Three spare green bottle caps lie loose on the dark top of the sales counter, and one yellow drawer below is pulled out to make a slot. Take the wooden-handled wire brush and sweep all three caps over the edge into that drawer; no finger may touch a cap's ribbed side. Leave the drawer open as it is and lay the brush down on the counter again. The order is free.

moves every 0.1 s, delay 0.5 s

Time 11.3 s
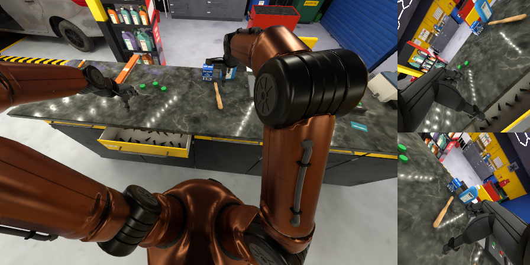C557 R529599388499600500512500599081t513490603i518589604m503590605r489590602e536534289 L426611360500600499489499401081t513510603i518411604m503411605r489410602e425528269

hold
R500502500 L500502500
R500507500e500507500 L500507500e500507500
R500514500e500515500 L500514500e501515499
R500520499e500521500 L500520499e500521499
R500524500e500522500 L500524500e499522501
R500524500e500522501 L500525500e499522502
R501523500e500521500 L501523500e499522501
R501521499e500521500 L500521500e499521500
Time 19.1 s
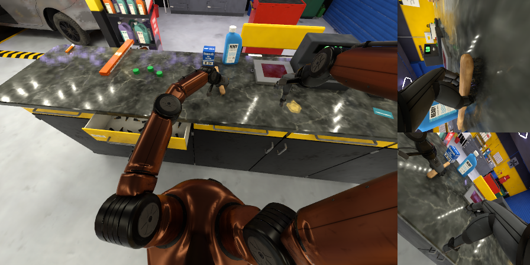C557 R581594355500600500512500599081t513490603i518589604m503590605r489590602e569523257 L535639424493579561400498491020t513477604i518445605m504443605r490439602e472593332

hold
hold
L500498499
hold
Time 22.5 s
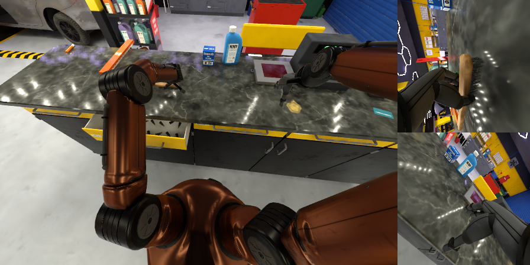C557 R581594355500600500512500599081t513490603i518589604m503590605r489590602e569523257 L449633416439579505491499400019t513477604i517445605m503444605r490442602e455559322

L459503499500483500500
L465508499500485500500
L479512499500491500500
L492514500
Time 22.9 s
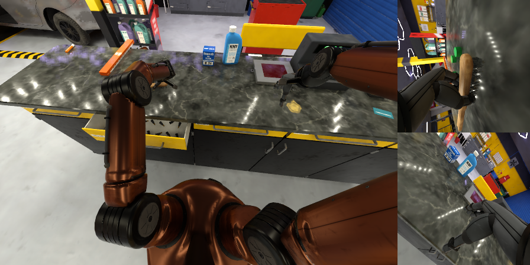C557 R581594355500600500512500599081t513490603i518589604m503590605r489590602e569523257 L431633415440579487519499402019t513477604i517445605m503444605r490442601e453564325

L499508500
hold
hold
hold
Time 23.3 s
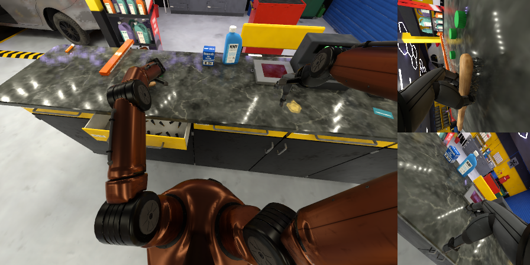C557 R581594355500600500512500599081t513490603i518589604m503590605r489590602e569523257 L415635414445579473541498409019t513477604i517445605m503444605r489442601e449574328

L500500500t500483495i500511497m500504499r500501500
Lt500493498i500505499m500502499
L500500499t500501500i500499500m500499500r500499500
Lt500503500i500497500m500497500r500497500
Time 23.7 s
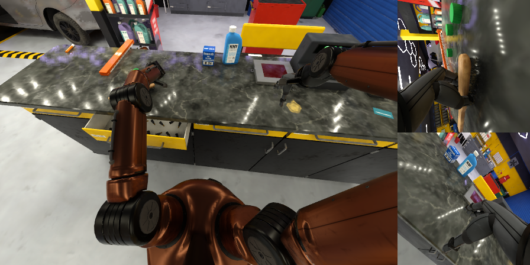C557 R581594355500600500512500599081t513490603i518589604m503590605r489590602e569523257 L414638414445579473542499409019t512477604i517445605m503445605r489443601e449577329

Lt500504500i500495500m500495500r500495500
Lt500514500i500486500m500487500r500487501
Lt501512500m500487500r500490500
Li500492500m500491500r500494500
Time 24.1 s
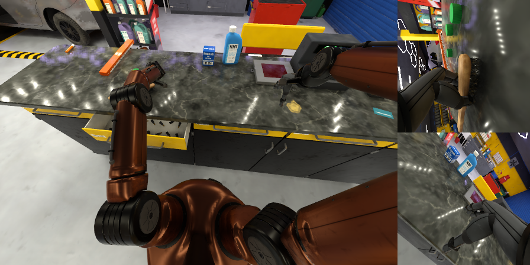C557 R581594355500600500512500599081t513490603i518589604m503590605r489590602e569523257 L414639414445579473542499409020t512477604i517445605m503445605r489442601e449578329

Lt500503500
hold
L500499500t500502500i500497500m500498500r500497500
L500491500t500503500i500496500m500496500r500496500
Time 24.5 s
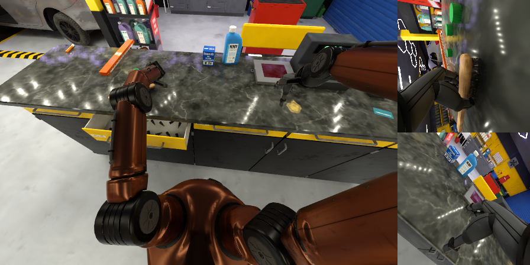C557 R581594355500600500512500599081t513490603i518589604m503590605r489590602e569523257 L414639414445579473542499409038t512486605i517435606m503436605r489433602e449577329

L500481499t500503500
L495475497503500496500t500505500i500495500m500495500r500495500
L490475494506499490500e479473486
L485482491508499486500
L483491490510499485500t500502500
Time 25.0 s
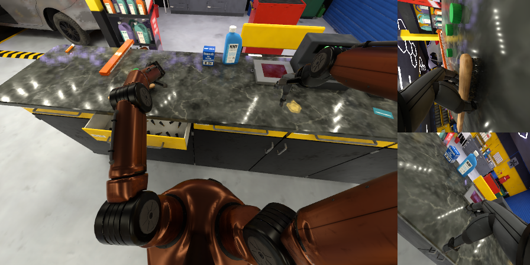C557 R581594355500600500512500599081t513490603i518589604m503590605r489590602e569523257 L414638414445579473542499409049t512492605i517430606m503430605r489430602e449577329

L483495490510499484500r500499500
L483496491510499483500
L483497491510500483500
L483497490510500483500
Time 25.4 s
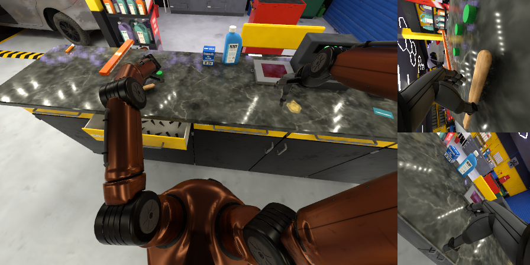C557 R581594355500600500512500599081t513490603i518589604m503590605r489590602e569523257 L412630413450583476542499409059t512496605i517424606m503424605r489424602e444570326

L483497490510499483500
L483497490511499484500
L483497490511499484500
L483497490510499483500i500499500m500499500
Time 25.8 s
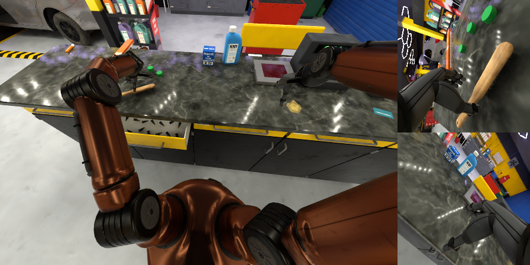C557 R581594355500600500512500599081t513490603i518589604m503590605r489590602e569523257 L406627409472595489544503410062t512498605i517424606m503423605r489423602e433560318

L483498491510499483500
L483499491510500484500
L482498490510500484500
L482498490510499483500
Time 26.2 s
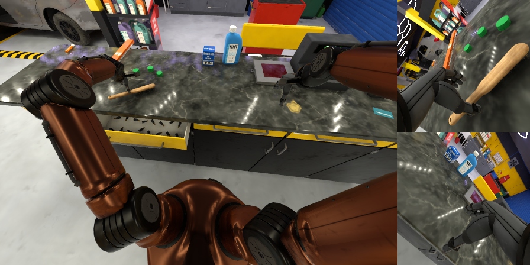C557 R581594355500600500512500599081t513490603i518589604m503590605r489590602e569523257 L399627405496600504546505411062t512498605i517424606m503423605r489423602e421555309

L483499490510499483500
L483499490510499485500
L486499492508500488500
L491499494506500491500
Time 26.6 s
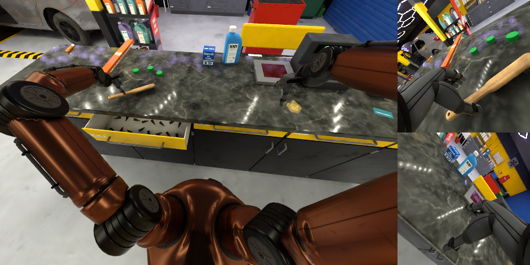C557 R581594355500600500512500599081t513490603i518589604m503590605r489590602e569523257 L393626402521596519548507413063t512499605i517423606m503423605r489423602e408558299

L495499497503500495500
L499499499501500498500
hold
hold
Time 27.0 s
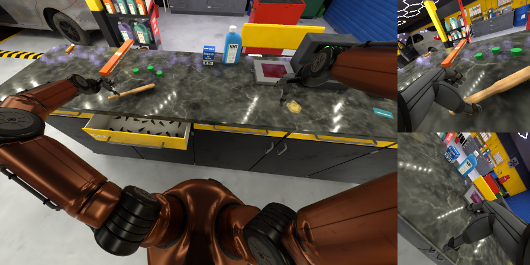C557 R581594355500600500512500599081t513490603i518589604m503590605r489590602e569523257 L387625398542584533551508415063t512499605i517423606m503423605r489423602e395567289

L500500500
hold
L500500500
hold
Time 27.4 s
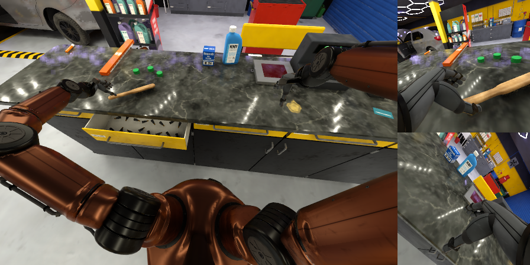C557 R581594355500600500512500599081t513490603i518589604m503590605r489590602e569523257 L384624397549579538552508415063t512499605i517423606m503423605r489423602e391572285

hold
L500500500
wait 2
L504508501500501500500t500499500i500501500m500501500r500501500
L508516503t500496500r500504500
L508522504500501500500i500503500m500504500
L505523503500501500500t500496500i500503500m500505500r500505500
L502522501t500496500i500503500m500505500
L500518499i500503500
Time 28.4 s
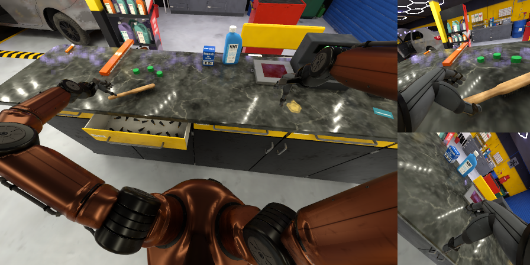C557 R581594355500600500512500599081t513490603i518589604m503590605r489590602e569523257 L384625397549578538552508415063t512499605i517423606m503423605r489423602e391572285

L500510499t500500499i500499500m500501500
L500503500t500494500i500502500m500502500
Lt500499500m500501500
Lt500493500i500503500m500502500r500505500
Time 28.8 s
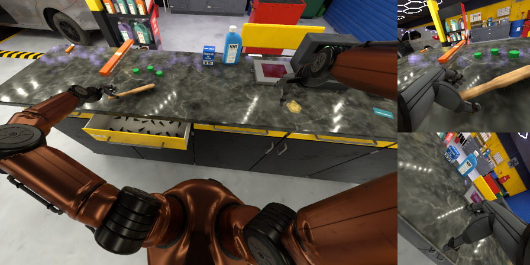C557 R581594355500600500512500599081t513490603i518589604m503590605r489590602e569523257 L387633398550578537551508414057t513495605i517425606m503426605r489427602e390577287

Lt500496500i500503500m500505500
Lt500489500i500511500m500512500r500512500
Lt500489500m500512500r500512500
Lt500490500i500512500m500513500r500512500
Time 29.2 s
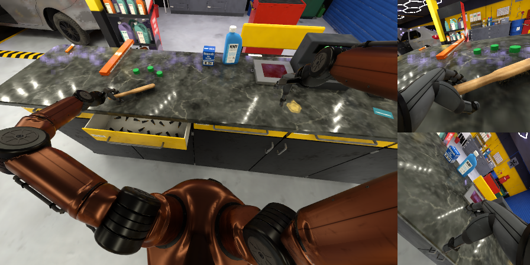C557 R581594355500600500512500599081t513490603i518589604m503590605r489590602e569523257 L387638398550578537551508414052t513492604i517427606m503429605r489429602e389580288

Lt500490500i500514500m500511500r500511500
Lt500494500i500508500m500506500r500505500
Lt500497500i500507499m500504499r500504500
Li500504499r500504500
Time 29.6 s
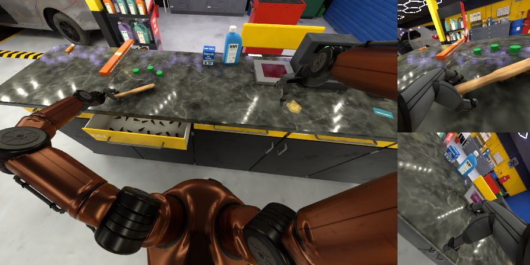C557 R581594355500600500512500599081t513490603i518589604m503590605r489590602e569523257 L387638398550578537551508414039t513485604i517432606m503435606r489435602e389580288

Lt501493498i500507498m500503499r500507500
Lt501491497m500503499
Lt501491497
Li500507498m500502499r500502500
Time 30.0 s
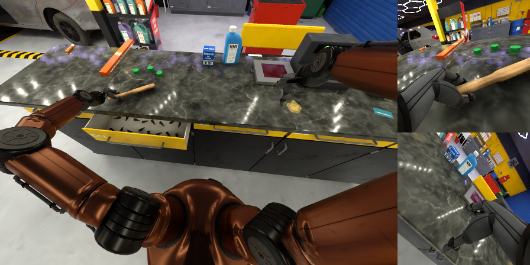C557 R581594355500600500512500599081t513490603i518589604m503590605r489590602e569523257 L387638398550578537551508414013t513473605i517447606m503449606r489448602e389580288

hold
Lt500496499
Lm500501500
L500499504501497501500t500495498i500505498
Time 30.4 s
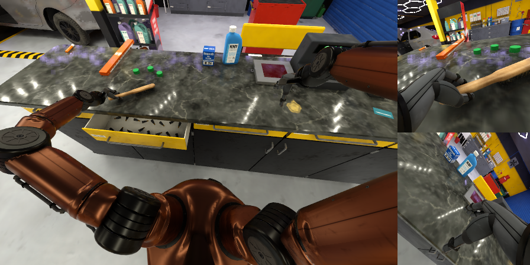C557 R581594355500600500512500599081t513490603i518589604m503590605r489590602e569523257 L387638398550578537551508414008t513471604i517450605m503452605r489454602e389580288

L500499509502494502500r500501500
L501498514504490502500t500496499
L501498517505488503500
L501498518504487503500t501496499r501502499
L500498518504486503500t502494498i499505499m500501500
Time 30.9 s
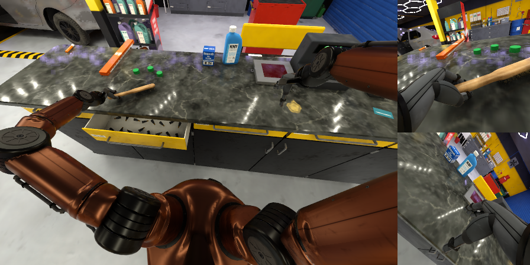C557 R581594355500600500512500599081t513490603i518589604m503590605r489590602e569523257 L387638398550579537551508414002t513467603i518453605m503454604r489456602e389580288

L500497518505486504500
L499497518505486504500t502494498i499506498
L499497514504489503500i500507498m500501500
L500498510502492502500t501496499i500505498
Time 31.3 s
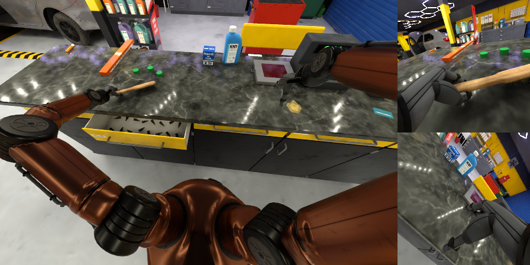C557 R581594355500600500512500599081t513490603i518589604m503590605r489590602e569523257 L387638405540578548563515424000t512467602i518454604m503454604r489457602e394575294

L500499505501496502500t501498500i500504499
L500499502t501499500i500502499m500499500
L499500500500499500500t501501501i500501500m500499501r499499500
L500500499t501501501m500498501
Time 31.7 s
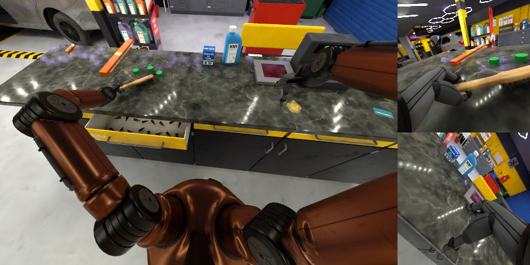C557 R581594355500600500512500599081t513490603i518589604m503590605r489590602e569523257 L386637413526576560576523439000t513466602i517454604m503455604r490458601e407568306

Lt500502501i500500501
Li500501500
L500500500
L500501500498502498500i500501499
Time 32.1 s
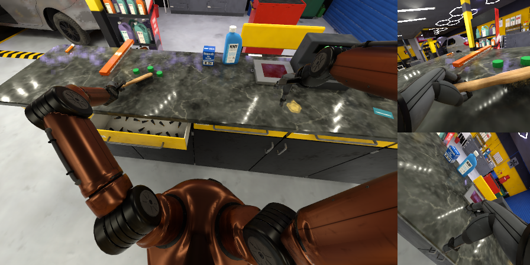C557 R581594355500600500512500599081t513490603i518589604m503590605r489590602e569523257 L386636415521575563578525443000t513467603i518455604m503455604r490458601e413567310

L501501499496503496500i500499500r500499500
L500501498495504495500t500502500i500497500m500497500r500497500
L501500499494505494500t500500499i500499500m500499500r500499500
L500501499495504494500t500502500i500498500m500497500r500497500
L500501499496503495500t500505500i500494500m500494500r500494500
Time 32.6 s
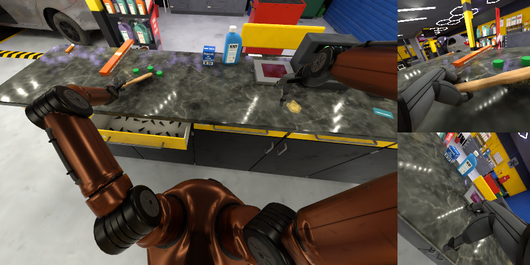C557 R581594355500600500512500599081t513490603i518589604m503590605r489590602e569523257 L386637415521575563579525444003t513470604i518454605m503454605r489457601e413567310

Lt500520500i500480500m500485500r500479501
Lt500520500i500481500m500485500
Li500488500m500487500r500486500
Lt500504500r500493500
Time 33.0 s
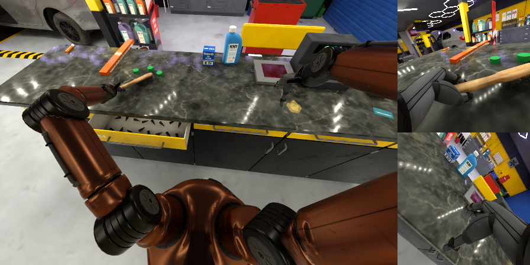C557 R581594355500600500512500599081t513490603i518589604m503590605r489590602e569523257 L386637415530578556577515438006t513471604i518452605m503452605r489456601e410569309

hold
L500499499
L499497497
L498494496
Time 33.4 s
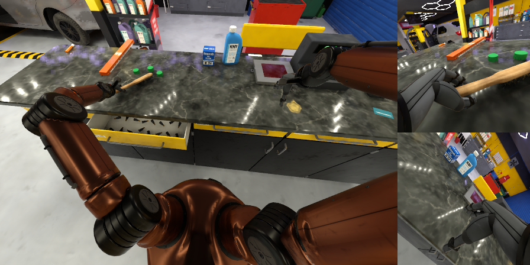C557 R581594355500600500512500599081t513490603i518589604m503590605r489590602e569523257 L387638415535578552576510435034t513485604i518436605m503440605r489439603e408571308

L497493495
L497495495
L498497497
hold
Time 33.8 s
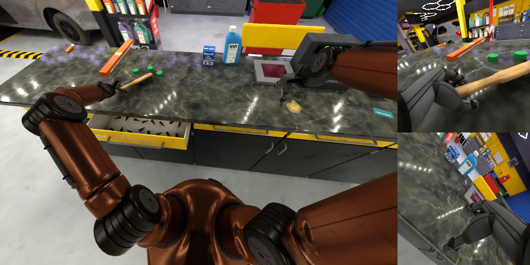C557 R581594355500600500512500599081t513490603i518589604m503590605r489590602e569523257 L387638414535578552576510435044t513489604i518433605m503433605r489433603e408570308

hold
hold
Lt500487500i500512500m500511500r500512500
hold
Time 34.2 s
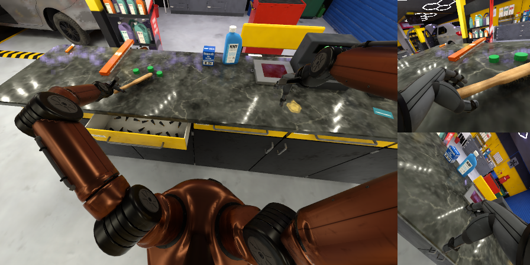C557 R581594355500600500512500599081t513490603i518589604m503590605r489590602e569523257 L385635413535578552576510435044t513489604i518433605m503433605r489432603e407568306

Lt500488500i500511500m500511500r501511499
Lt500496499i500503499m500501500
Lt501490497i500506498m500502499r500502500
Lt502483494i499510496m500504498r500503500
Lt502482494i499511496
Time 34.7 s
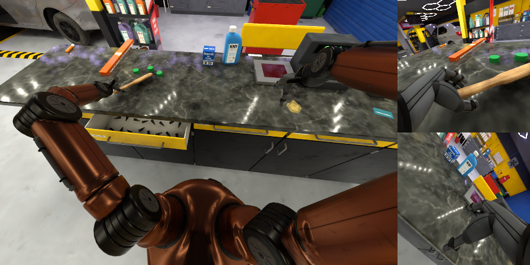C557 R581594355500600500512500599081t513490603i518589604m503590605r489590602e569523257 L385635412535578552576510435039t513487604i518435606m503435605r489435603e407568306

Li499511497m501505499r500503500
Lt502484495
Li500512497m500506499
Lt502483494i500513496m500506498r500502500
L502500500500499501500
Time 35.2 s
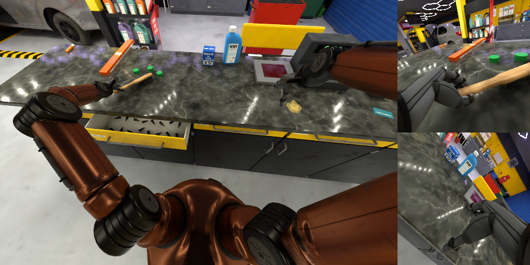C557 R581594355500600500512500599081t513490603i518589604m503590605r489590602e569523257 L385635412535578552576510435018t513475603i518445605m503444604r489446602e407568306

L505499501501496502500
L507498503502493502500
L510498506503491503500m500506498r500504499
L512498511503492503500
L516498519
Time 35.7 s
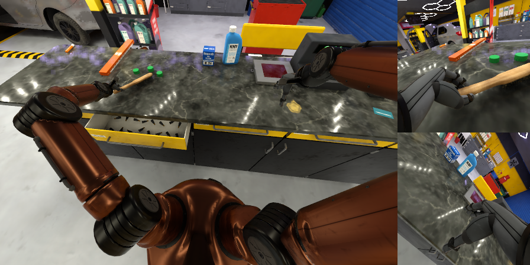C557 R581594355500600500512500599081t513490603i518589604m503590605r489590602e569523257 L385635412534578552576510435016t513474603i518446605m503445605r489449602e407568306

L520499525r500501500
L522500526500499501500
L522500519500501501500t501483495r500499500
L519499506500506500500
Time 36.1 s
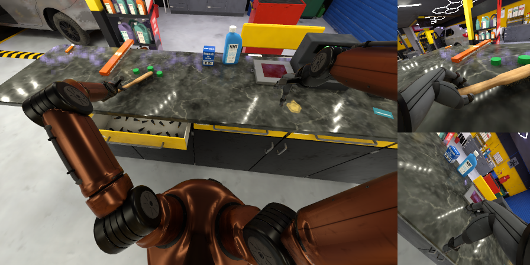C557 R581594355500600500512500599081t513490603i518589604m503590605r489590602e569523257 L389635415526577558581515444016t513474603i518446605m503445605r489450602e415564310

L513500501500511500500t501484495i499511497
L506499505500515500500t501486495i499510497m501504498r501501499
L502499510500517500500t500488496i500508498
L499498511500518500500t499490497i500507498m500503499
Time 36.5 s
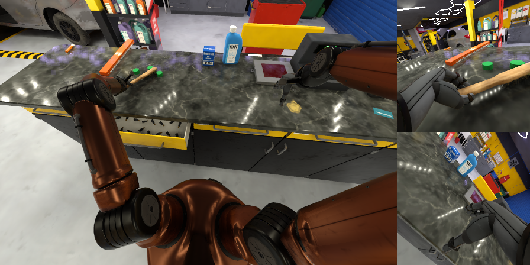C557 R581594355500600500512500599081t513490603i518589604m503590605r489590602e569523257 L397634425524577559582516446016t513474603i518446605m503445605r489451602e427567319

L499497510501518500500i500508498
L500497507501518500500t499489497m500503499
L503499500500517500500
L508500492500517500500
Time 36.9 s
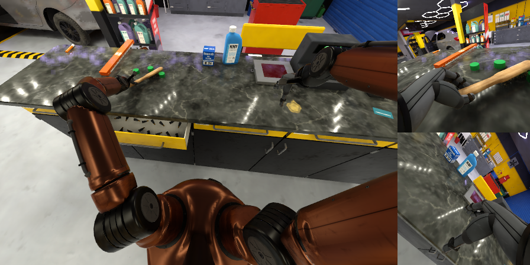C557 R581594355500600500512500599081t513490603i518589604m503590605r489590602e570523258 L403635427534577554572516432016t514475604i517445605m503445605r490451602e422570318

L512500486501518500500e488514493
L512499483501518500500e488512493
L512500481500518500500t498490497r500499500
L512500480500518500500i500507498
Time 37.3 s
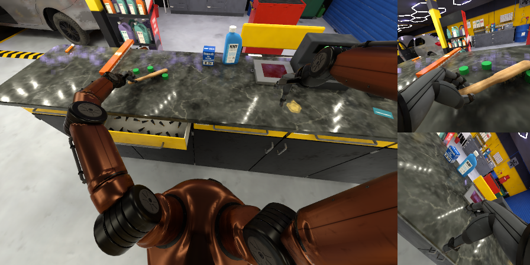C557 R581594355500600500512500599081t513490603i518589604m503590605r489590602e570523257 L404634431547577543551516416017t514475604i518445605m503446605r490451601e412586316

L510499476500517500500m500502499
L507499469500515500500
L502498462500511500500
L499499455
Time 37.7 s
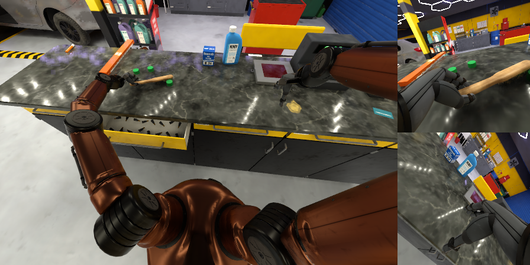C557 R581594355500600500512500599081t513490603i518589604m503590605r489590602e569523257 L409634425556577530528517405017t514475604i518446605m503446605r490451601e408593314

L498499451
L498499448
L498499449t500489497m500504499
L497500450
